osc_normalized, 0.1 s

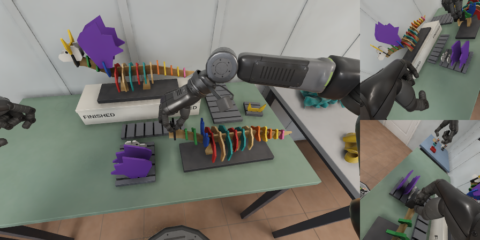R 394 -36 1012, 1 6 -100, 0 100 6, 0, tips 16 39 124, 23 54 125, 7 54 125, -10 43 55, -22 42 51. L 355 329 1086, 0 0 -100, -82 57 0, 22, tips 17 -21 106, 17 -72 108, 6 -44 74, -10 -40 66, -21 -39 59. Base. Head -8 47. Camera 82 -9 1401, 65 -9 -75, -14 -99 0

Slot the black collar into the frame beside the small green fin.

[-0.001, -0.001, -0.015, 0.000, 0.000, 0.000, 1.00, 0.000, 0.000, 0.000, 0.000, 0.000, 0.000, 0.000, 0.000, 0.000, 0.000, 0.000, 0.000, 0.000, 0.000, 0.000, 0.000, 0.000, 0.000, 0.000, 0.000, 0.000, 0.54, 0.000, 0.000, 0.000, 0.000, 0.000, 0.000, 0.000, 0.000, 0.000, 0.000, 0.000, 0.000, 0.000, 0.000, 0.000, 0.000, 0.000, 0.000, 0.000, 0.000]
